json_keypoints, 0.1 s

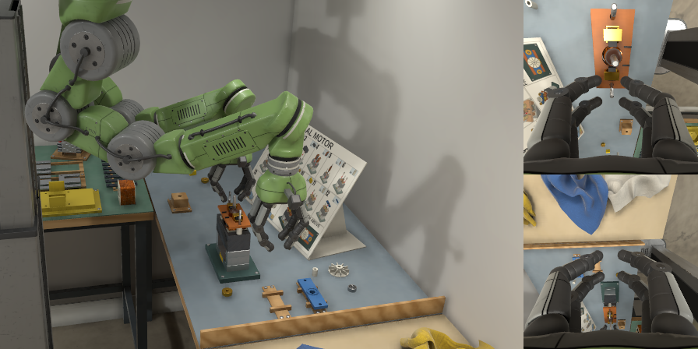R 391 -376 1075, 0 0 -100, -100 0 0, 20, tips 18 -18 147, 18 18 146, -18 18 147, -18 -18 147. L 401 15 980, 0 0 -100, -100 0 0, 26, tips 18 21 146, 18 -21 146, -18 -21 146, -18 21 146. Base. Camera 18 -1387 1703, 28 86 -42, 96 -28 7
{"right": {"points": [391.3, -376.5, 1194.9, 410.7, -375.9, 1074.8, 370.8, -376.1, 1075.0], "thumb": [18.3, -18.0, 146.7], "index": [18.4, 18.0, 146.4], "middle": [-18.4, 18.0, 146.8], "ring": [-18.4, -18.0, 146.8]}, "left": {"points": [401.0, 15.3, 1100.4, 377.8, 15.1, 980.4, 424.0, 15.2, 980.4], "thumb": [18.0, 21.2, 146.4], "index": [18.4, -21.0, 146.4], "middle": [-18.4, -20.9, 146.0], "ring": [-18.4, 21.1, 146.1]}, "base": [0.0, 0.0, 0.000]}

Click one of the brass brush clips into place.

{"right": {"points": [391.2, -376.4, 1195.0, 410.8, -375.9, 1074.9, 370.6, -376.0, 1075.0], "thumb": [18.3, -18.2, 146.8], "index": [18.4, 18.0, 146.8], "middle": [-18.4, 18.3, 146.9], "ring": [-18.4, -18.3, 146.9]}, "left": {"points": [400.9, 15.3, 1100.3, 382.0, 15.1, 980.3, 419.5, 15.2, 980.3], "thumb": [18.0, 16.2, 146.4], "index": [18.4, -16.9, 146.4], "middle": [-18.4, -17.7, 146.0], "ring": [-18.4, 17.9, 146.2]}, "base": [-0.1, 0.0, 0.000]}
